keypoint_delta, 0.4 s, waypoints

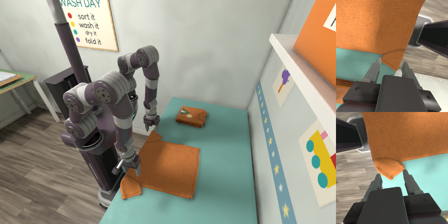R -189 749 440, 0 100 0, 96 0 -27, 60. L -106 751 741, -1 100 0, -96 -1 26, 59. Base. Camera 1662, 0 63 78, 100 0 0

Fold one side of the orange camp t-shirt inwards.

R496499501500500499500500499 L496499501500500499500499499 B531501501
